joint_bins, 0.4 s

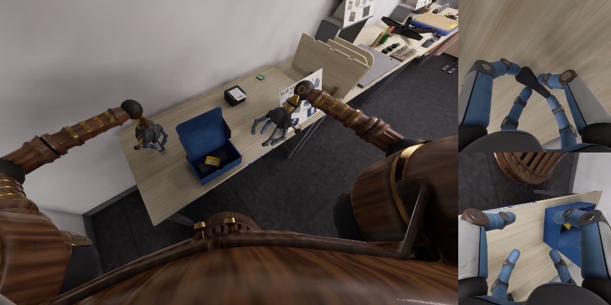R joints 72 67 -96 106 100 -84 -36, 544 -265 136, -23 53 -82, 41 81 41, 104, tips 0 -62 179, 61 0 178, 0 62 178, -62 0 179. L joints 60 74 -105 102 71 -79 -18, 638 327 53, 0 0 -100, -44 90 0, 23, tips 0 22 179, 51 0 178, 0 -21 179, -53 0 178. Torso joints 364. Base. Camera 102 -10 811, 49 -7 -87, -15 -99 0

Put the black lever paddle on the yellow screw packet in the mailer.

128 128 128 128 128 128 128 136 128 128 128 128 128 128 128 128 128 128 128 128 128 129 129 130 128 127 129 11 128 128 128 128 128 128 128 128 128 128 128 128 128 128 128 128
